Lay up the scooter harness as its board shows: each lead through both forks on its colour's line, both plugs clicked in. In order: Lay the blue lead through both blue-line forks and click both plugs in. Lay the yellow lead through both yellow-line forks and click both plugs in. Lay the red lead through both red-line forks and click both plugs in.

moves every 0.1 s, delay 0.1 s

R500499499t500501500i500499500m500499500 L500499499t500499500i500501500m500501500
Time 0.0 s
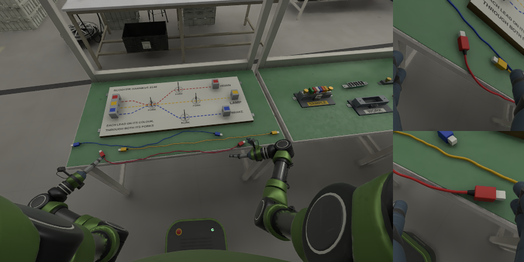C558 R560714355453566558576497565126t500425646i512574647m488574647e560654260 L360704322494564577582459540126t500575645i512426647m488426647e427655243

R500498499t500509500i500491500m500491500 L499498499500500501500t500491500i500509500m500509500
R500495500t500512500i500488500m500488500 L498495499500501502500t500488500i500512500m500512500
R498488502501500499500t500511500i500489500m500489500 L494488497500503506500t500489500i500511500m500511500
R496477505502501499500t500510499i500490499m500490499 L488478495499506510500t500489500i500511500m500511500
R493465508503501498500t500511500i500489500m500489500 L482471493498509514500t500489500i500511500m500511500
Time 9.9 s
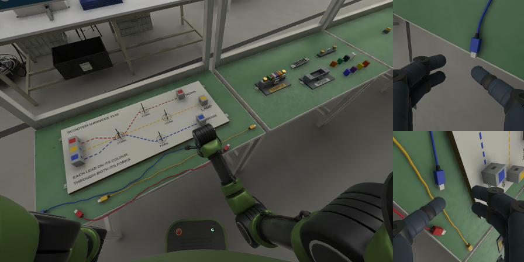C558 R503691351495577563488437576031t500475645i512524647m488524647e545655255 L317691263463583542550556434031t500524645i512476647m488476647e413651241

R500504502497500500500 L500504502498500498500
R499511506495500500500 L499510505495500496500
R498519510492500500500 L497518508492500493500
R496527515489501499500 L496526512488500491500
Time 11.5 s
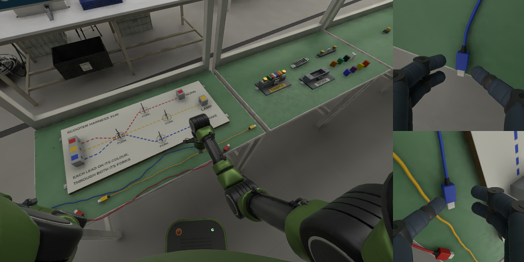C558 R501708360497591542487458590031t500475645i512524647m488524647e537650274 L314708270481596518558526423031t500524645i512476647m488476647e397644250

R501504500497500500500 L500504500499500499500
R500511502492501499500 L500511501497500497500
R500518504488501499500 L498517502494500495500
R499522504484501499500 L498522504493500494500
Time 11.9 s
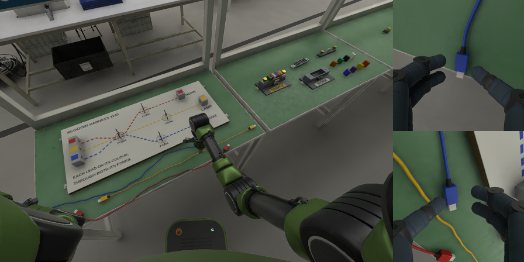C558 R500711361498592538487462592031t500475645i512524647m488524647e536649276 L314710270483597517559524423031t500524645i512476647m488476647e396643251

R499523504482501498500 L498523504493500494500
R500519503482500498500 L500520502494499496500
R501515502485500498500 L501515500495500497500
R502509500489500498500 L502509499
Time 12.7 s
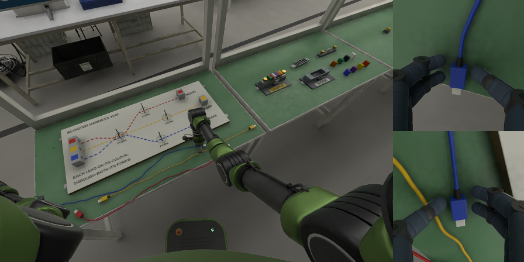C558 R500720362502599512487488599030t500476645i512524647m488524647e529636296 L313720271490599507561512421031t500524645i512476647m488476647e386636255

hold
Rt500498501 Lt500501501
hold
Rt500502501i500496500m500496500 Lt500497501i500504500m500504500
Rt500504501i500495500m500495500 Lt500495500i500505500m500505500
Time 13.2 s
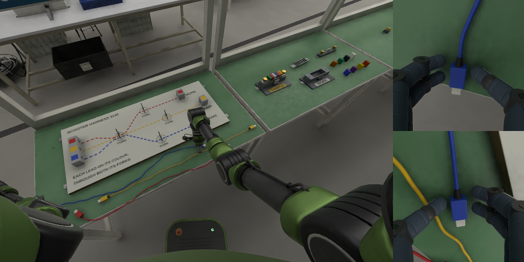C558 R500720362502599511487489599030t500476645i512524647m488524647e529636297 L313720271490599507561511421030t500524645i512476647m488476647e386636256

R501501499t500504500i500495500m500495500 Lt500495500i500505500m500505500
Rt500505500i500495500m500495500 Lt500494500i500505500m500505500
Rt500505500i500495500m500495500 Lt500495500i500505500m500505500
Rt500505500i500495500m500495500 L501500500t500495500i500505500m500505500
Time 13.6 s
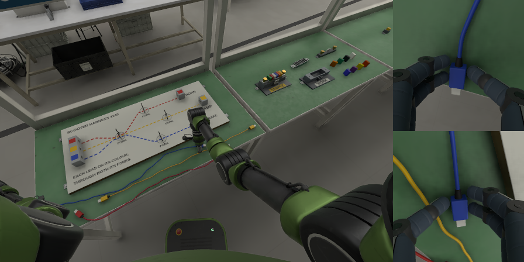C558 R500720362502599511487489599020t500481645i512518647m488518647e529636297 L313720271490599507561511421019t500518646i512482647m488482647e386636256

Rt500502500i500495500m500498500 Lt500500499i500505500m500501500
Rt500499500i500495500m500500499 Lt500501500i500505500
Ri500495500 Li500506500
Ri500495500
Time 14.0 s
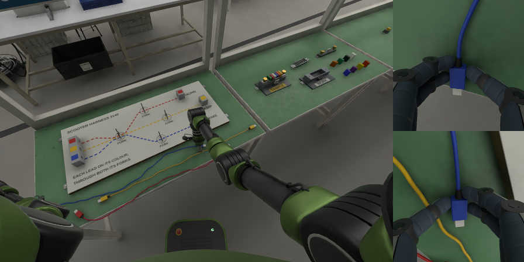C558 R500720362502599511487489599015t500482645i512512647m488517647e529636297 L313720271490599507561511421016t500518645i512487647m488483647e386636256

Ri500494500 Li500506499
Rt500504498i500497498m500497499 Li500507499
Rt500513495i500491496m500490497 Li500507499
Rt500521491i500486493m500485495 Lt500495499i500505498m500505499
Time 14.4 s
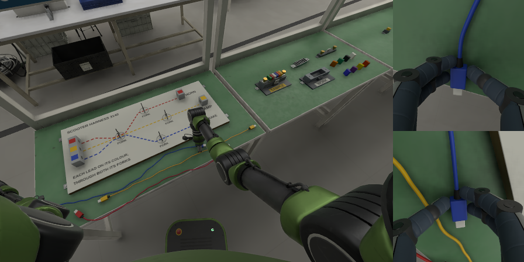C558 R500720362502599511487489599014t500482645i512510647m488517646e529636297 L313720271490599507561511421015t500518646i512490648m488483647e386636256

Rt500521490i500484492m500484494 Lt500486495i500511495m500511496
Lt500479490i500516491m500516493
Rm500484494 Lt500478489i500518491m500516493
R501500499t500519491 Lt500478490i500518491m500517493
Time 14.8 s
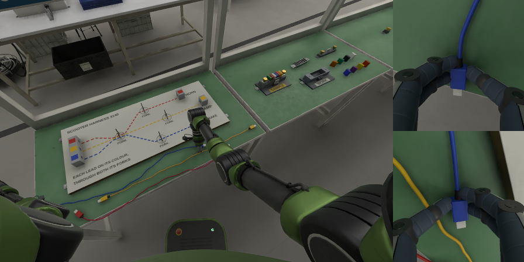C558 R500720362502599512487489599011t500485644i512509646m488516646e529636297 L313720271490599507561511421011t500516645i512491647m488485646e386636256

L501500499
hold
hold
hold
R501499499501500500500 L501498499
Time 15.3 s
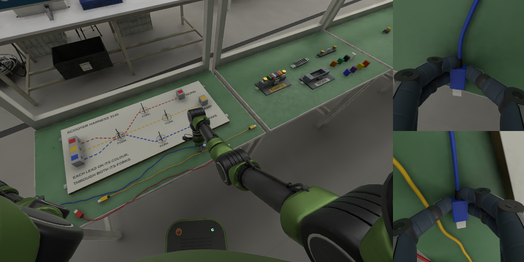C558 R500720362502599512487489599011t500485644i512510646m488516646e529636297 L313720271490599507561511421011t500516644i512491647m488485646e386636255

R501497498503500501500 L501496499501500501500
R502492497508500501500 L501491499503500502500
R503486496513499502500 L501485500505501503500t500484494i500514494m500513495
R507478491518498503500 L500476504506505504500t500485494
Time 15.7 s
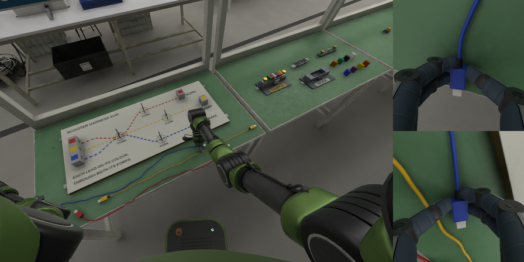C558 R500720361502599513487487598011t500485644i512510646m488516646e530638294 L313720271490599507561512421011t500516644i512491647m488485646e387637255

R513471487521496505500 L499469508507509504500
R519464481522494505500 L496462515508514504500
R524459477522492506500 L494458520509518504500
R527456475521490506500 L492455525509520503500
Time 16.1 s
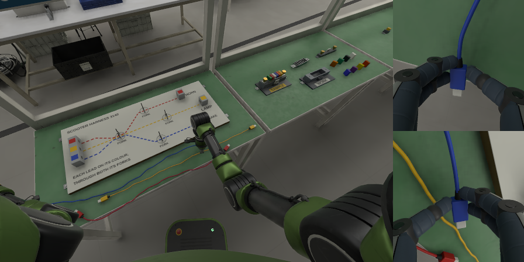C558 R503712359496594534485465593011t500485644i512510646m488516646e537648277 L312711274486598516554521418011t500516645i512491647m488485646e392640253

R529455473520490506500 L492455527509521503500
R530457470518493505500 L492457531507521503500
R530461467516496504500 L493460536506521502500
R530469462512502502500 L495467545503519501500
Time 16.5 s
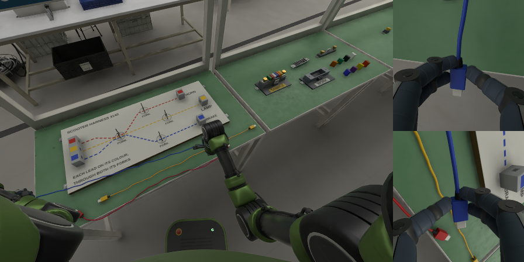C558 R511698351486584553479445581011t500485644i512510646m488516646e547655256 L309697283488595528533530411011t500516645i512491647m488485646e392640255

R529477457508507501500 L497476554502518500500
R527486453504512501500 L500485562501517500500
R525492451501515500500 L503491566501517501500
R522497450499516500500 L507496567502516501500t500484493
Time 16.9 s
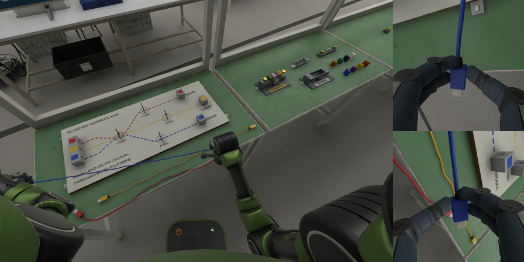C558 R520689339487577563484436575011t500485644i512510646m488516646e553656239 L308689299494594532514533407011t500516645i512491647m488485646e387635262

R520501450498516500500 L510500566503516501500t500482492i500516493m500515494
R517505453497515500500 L511503562503515501500t500480491i500518492m500517494
R514507458496513500500 L512506555503513501500t500479490i500518491m500518493
R510507469497510500500 L510506541503509500500
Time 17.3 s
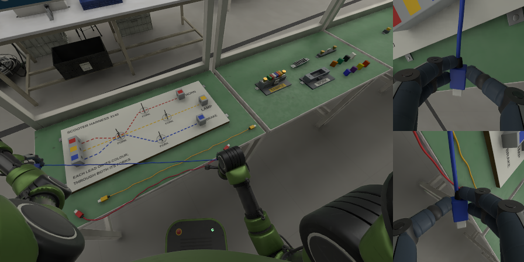C558 R526689324498578563498437578011t500485644i512510646m488516646e560654224 L310689320500594535497535406011t500516645i512491647m488485646e385629272

R507506479 L507504527502506500500
R504504489498504500500 L503502513
hold
R502501497
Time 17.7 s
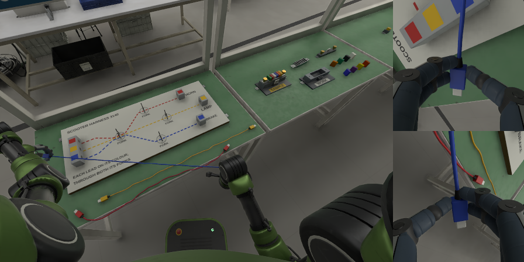C558 R528691316503579561504439579011t500485644i512510646m488516646e563652218 L313691332503593537489537408011t500516645i512491647m488485647e384624278

R502501499500500500500
L500498498
hold
hold
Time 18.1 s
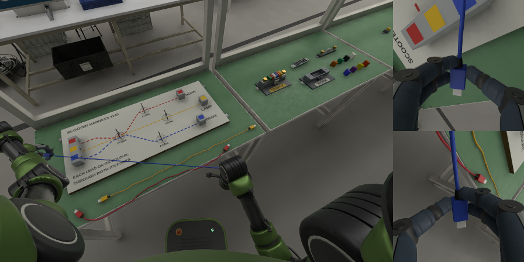C558 R529691315504580560505440580011t500485644i512510646m488516646e563652218 L313691332503593537489537408011t500516645i512491647m488485647e384624278

hold
hold
B503500500
B511501500
B522502500
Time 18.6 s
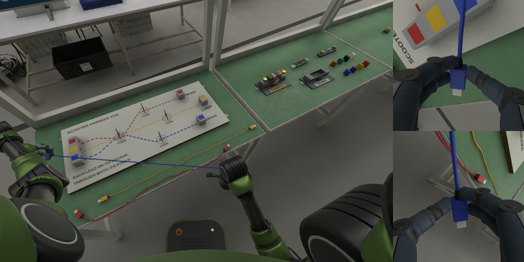C558 R529691316504580560505440580011t500485644i512510646m488516646e563652219 L313691333503593537489537408011t500516645i512491647m488485647e384624279

R501501503 B532504500
B541504500
B548505500
B552505500
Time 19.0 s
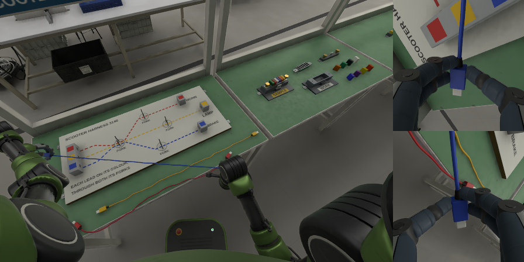C558 R529691316504580560505439579011t500485644i512510646m488516646e563652217 L313691333503593537489537408011t500516645i512491647m488485647e384624277

B552506500
B550505500
B545504500
B538504500
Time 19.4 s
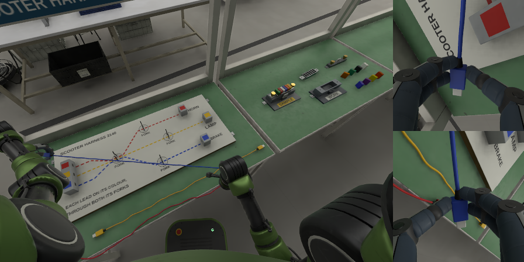C558 R529691314504580560505440580011t500485644i512510646m488516646e564652214 L313691332503593537489537408011t500516645i512491647m488485647e384624275

B529503500
B520502500
hold
hold
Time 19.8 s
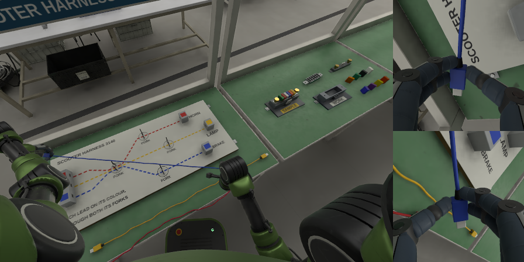C558 R529691314504580560505440580011t500485644i512510646m488516646e564652215 L313691331503593536488537408011t500516645i512491647m488485647e384624276

hold
hold
hold
hold
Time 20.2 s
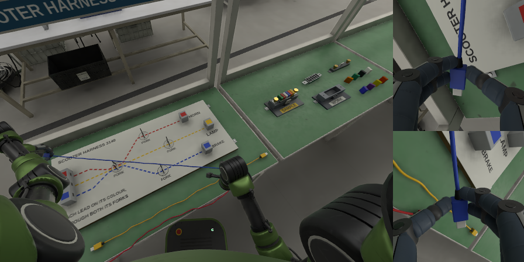C558 R529691315504580560505439579011t500485644i512510646m488516646e563652219 L313691332503593537489537408011t500516645i512491647m488485647e384625279

hold
hold
hold
hold
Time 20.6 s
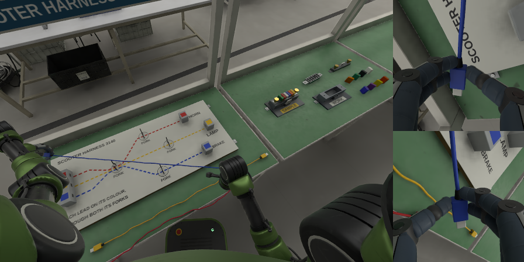C558 R529691315504580560505440580011t500485644i512510646m488516646e563652218 L313691332503593537489537408011t500516645i512491647m488485647e384624278

hold
hold
hold
R501502500 L501501500500500500500
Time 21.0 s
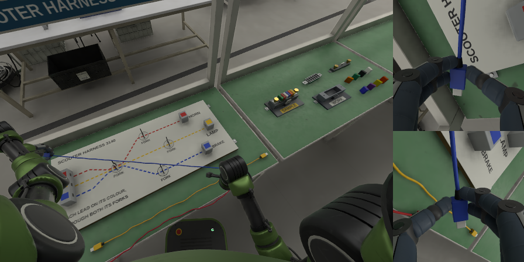C558 R529691315504580560505440580011t500485644i512510646m488516646e563652218 L313691333503593537489537408011t500516645i512491647m488485647e384624279

R501505500499500500500 L501504499
R502513500497499500500 L500511497500499501500
R502520501495498500500 L498518496500498501500
R503525501494496500500 L498524495501495501500
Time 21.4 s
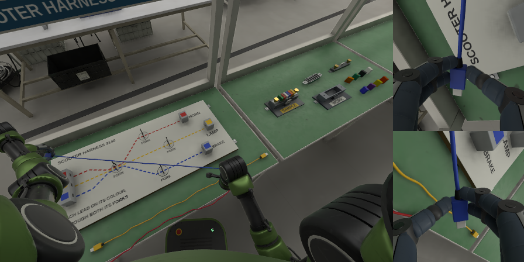C558 R529693315503581559505441581011t500485644i512510646m488516646e563652218 L313693333503593537488537408011t500516645i512491647m488485647e384624279

R502527502493494500500 L498526495503493500500
R503527503493492500500 L499526495506491500500
R503526503493490499500 L499525495507490500500
R503525502493489499500 L500524494508489500500
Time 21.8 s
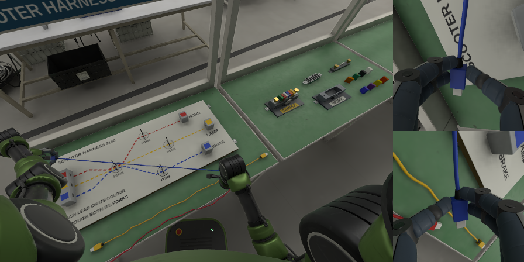C558 R529701316500585553499447585011t500485644i512510646m488516646e561653220 L313701332501592540495540408011t500516645i512491647m488485647e383623278

R503524502493489499500 L500523494508488500500
R502523502494488500500 L501522494508487500500
R502520503494488500500 L501518494507487501500
R499515503496486500500 L505510495503486501500
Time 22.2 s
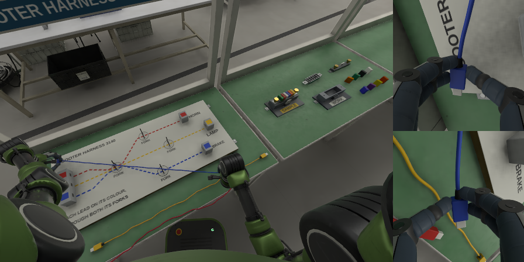C558 R529709316494588547488453587011t500485644i512510646m488516646e559654223 L313709331496588547506547412011t500516645i512491647m488485647e383626276

R495509502497485499500 L510500496498484500500
R489505501499485500500 L517489497493484499500
R483501501499485500500 L523481498489484499500
R478499502500486500500 L530477498487485498500
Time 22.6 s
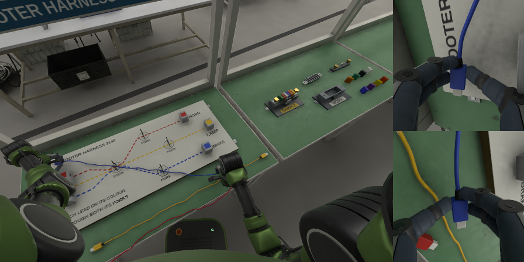C558 R527712317487590543474456586011t500485644i512510646m488516646e558654226 L315709331488589544520546413011t500516645i512491647m488485647e388630274

R475499502500487500500 L536477496488485498500
R471498504501489501500 L540481492493488500500
R468498507502491502500 L543487487499490501500
R465497511502492502500 L548493480505493503500
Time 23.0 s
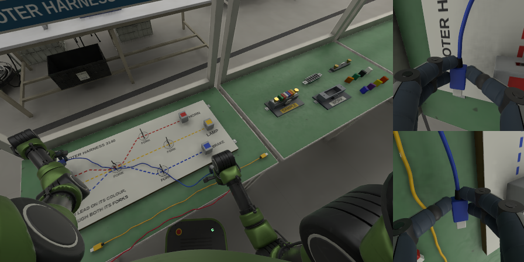C558 R518712318481589541463455581011t500485644i512510646m488516646e557655230 L326703329484593532533535413011t500516645i512491647m488485647e395635274

R464497515502494501500 L549496474509494504500
R465497520502495501500 L550499468510496504500
R467498524501497501500 L548502465509498503500
R471498527 L543509463505500502500
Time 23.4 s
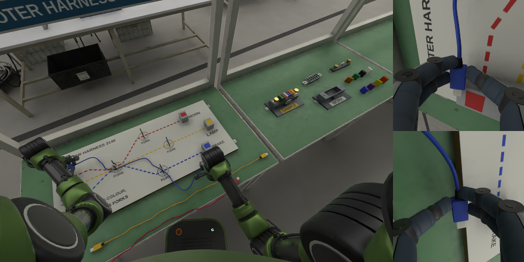C558 R508711322478588541458453578011t500485644i512510646m488516646e555656238 L339702323478590537537543417011t500516645i512491647m488485647e412648262

R475498529499500500500 L538516462501500500500
R479498530 L533521460498501499500
R482498531 L529521458497500498500
R485498531499500500500 L527516458
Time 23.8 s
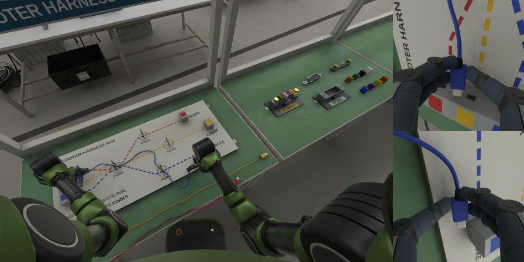C558 R498711333478589541458454578011t500485644i512510646m488517646e548656248 L353707310477589539537545419011t500516645i512491647m488485647e425654250

R488498530 L524510459
R492499524 L519505467
R495499516 L513501477
R498499509
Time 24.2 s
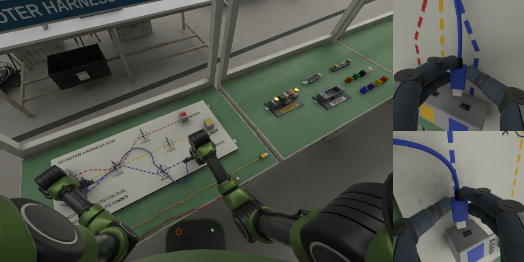C558 R494711342478589540458454578011t500485644i512510646m488517646e543654258 L360710298478590538538544418011t500516645i512491647m488485647e435656242

hold
hold
hold
hold
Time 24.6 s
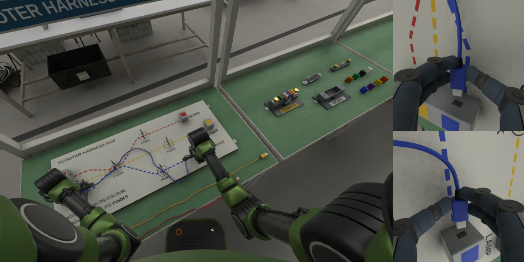C558 R494710344478589540458454578011t500485644i512510646m488517646e542654260 L361710296478590538538544418011t500516645i512491647m488485647e437656240

hold
R500499499
R499500499 L499499499 B500499500
R497500500 L498499500 B499497500
R496500501 L496499501 B498495500
R494499501 L494499501 B497494500
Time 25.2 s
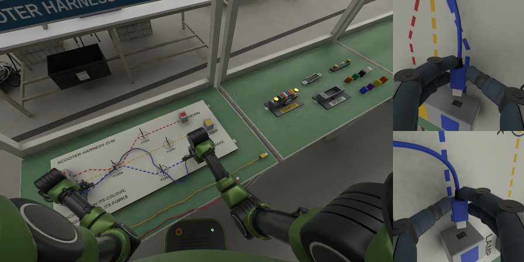C558 R493711344478589540458454578011t500485644i512510646m488517646e542654260 L360711296478590538538543418011t500516645i512491647m488485647e437656240

R493499502 L492499502 B497493500
R490499502 L490499502 B497491500
R488499503 L488499503 B496490500
R486499504 L486499504 B496489500
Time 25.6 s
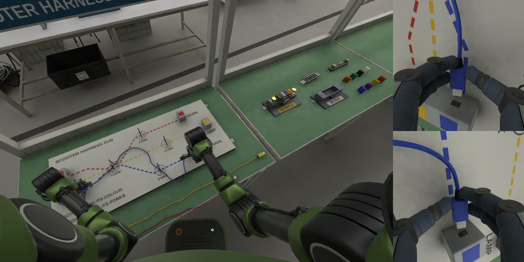C558 R490711345478589540458454578011t500485644i512510646m488516646e540653262 L357711297478590538538544418011t500516645i512491647m488485647e434656242

R485499505 L485499504 B495488500
R483499505 L484499505 B495487500
R483499505 L482498505 B495487500
R481499505 L481498505 B495486500
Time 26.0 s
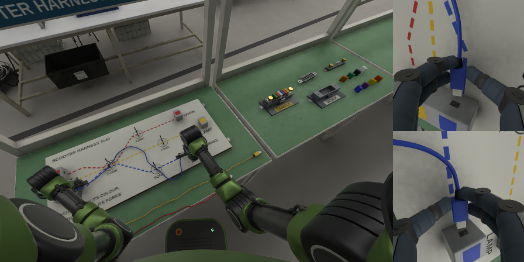C558 R485710347478589540458454578011t500485644i512510646m488516646e537652265 L352711299478590538538544418011t500516645i512491647m488485647e430655245

R480500505 L480499506 B494485500
R479499506 L480499506 B494485500
R480499506 L480499506 B494485500
R480499506 L480499506 B494485500
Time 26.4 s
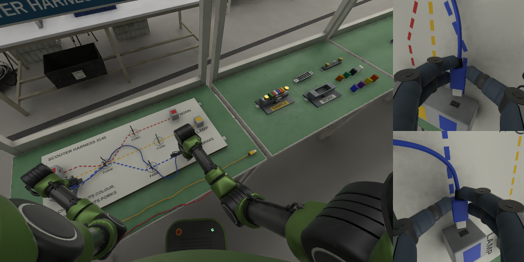C558 R479711348478589540458454578011t500485644i512510646m488516646e534651269 L346711301479590538538544418011t500516645i512491647m488485647e425654248

R480499506 L479498506 B494485500
R480499506 L480498506 B494485499
R480499506 L481499506 B494485499
R481499505 L482499506 B495486500
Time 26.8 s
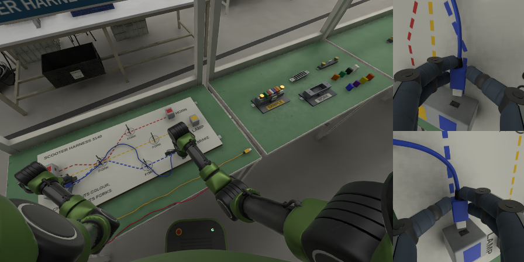C558 R472711351478589540458454578011t500485644i512510646m488516646e529648273 L339711303478590538538544418011t500516645i512491647m488485647e418652251

R482499505 L482499505 B495487501
R483499505 L483498505 B495488500
R484499505 L484499504 B496489500
R486499504 L486499504 B497490500
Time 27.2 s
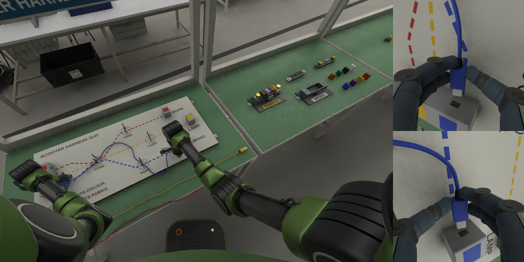C558 R466711352478589540458454578011t500485644i512510646m488516646e525646276 L333711305478590538538544418011t500516645i512491647m488485647e413650254

R488499503 L488499503 B497492500
R490499503 L490499503 B497493500
R492499502 L491499502 B497494500
R493499501 L493498501 B498495500
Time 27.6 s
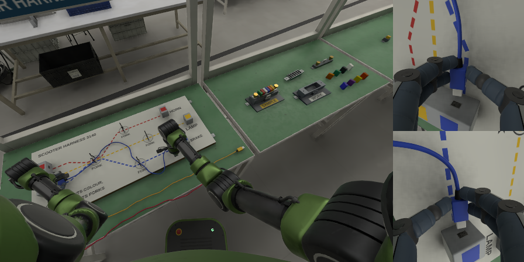C558 R461711354478589540458454578011t500485644i512510646m488517646e521643279 L329711306478590538538543418011t500516645i512491647m488485647e409648256

R496499501 L496498501 B499497500
R498499500 L498499500
hold
hold
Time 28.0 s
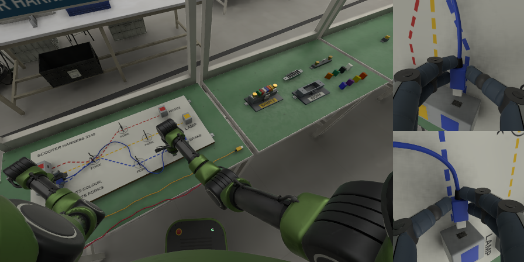C558 R460710355478589540458454578011t500485644i512510646m488516646e520642280 L327711307478590538538544418011t500516645i512491647m488485647e407647257

hold
hold
hold
R502499499499500500500 L501498499499500500500
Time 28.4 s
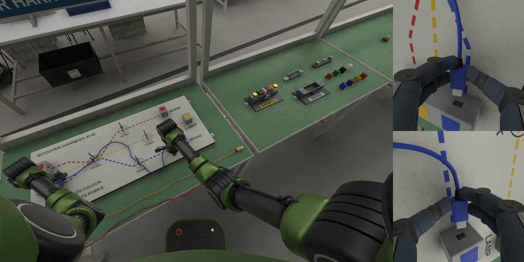C558 R460710355478589540458454578011t500485644i512510646m488516646e521642280 L327711307478590538538544418011t500516645i512491647m488485647e408647257

R502499500497500498500 L500499499497500499500
R502499502493500496500 L499499499493500497500
R502499503489500494500 L497499500489500494500
R503498504486500492500 L497498500486499493500
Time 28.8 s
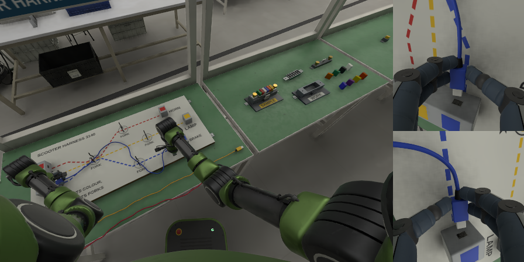C558 R460711355480591536457459580011t500485644i512510646m488516646e519641282 L326711307480592534538539416011t500516645i512491647m488485647e406647258

R504498503485500491500 L496498500485499493500
R504497502488500493500 L498497499488499494500
R504497500492500495500 L499497499491500496500
hold
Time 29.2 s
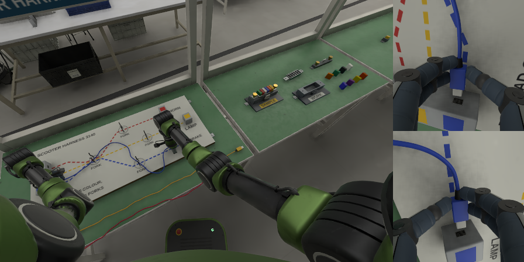C558 R461711356488597522454475585011t500485644i512510646m488516646e513632291 L326711306487597520542524412011t500516645i512491647m488485647e399641264

R503498498498500499500
hold
hold
L501499499
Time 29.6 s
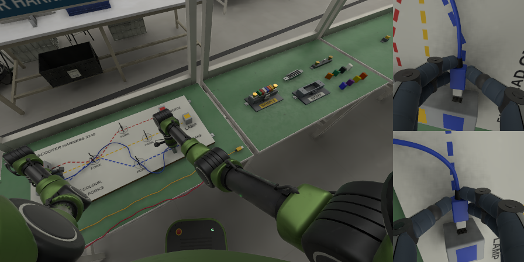C558 R462710356489598519453478586011t500485644i512510646m488516646e511630294 L325710306488598517542520411011t500516645i512491647m488485647e397640266

hold
hold
R502499500 L500499498
R503499500500500501500 L499498497
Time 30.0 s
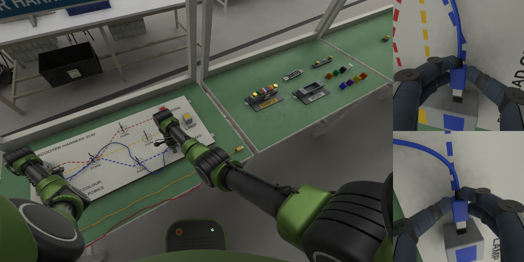C558 R462710356489598519453478586011t500485644i512510646m488516646e512630294 L325711306488598517541520411011t500516645i512491647m488485647e397640266

R505499501500499502500 L497498497501500499500
R506498502 L496498496
R507498502500499502500 L495498496
R507499502 L495499496
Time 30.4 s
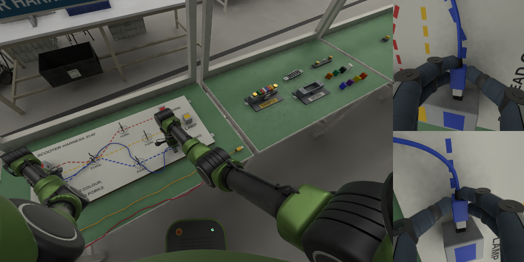C558 R463710357488597519453477585011t500485644i512510646m488516646e512630294 L324710306489598517542520411011t500516645i512491647m488485647e396639266

R507499501 L496498496
R506499501500500501500 L496498496
R505499501
L498499497
